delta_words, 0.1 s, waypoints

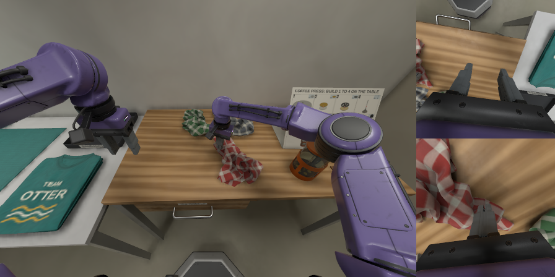R 55 489 442, 0 100 0, -91 -1 41, 2. L -238 302 260, 0 100 0, -100 0 0, 52. Base. Head 0 45. Camera 1403, 0 71 71, 100 0 0

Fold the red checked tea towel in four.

R right 13 up 30 near 5 tipnear 1 ccw 10 close 1 L right 1 tipaway 0 B500500500 E505498
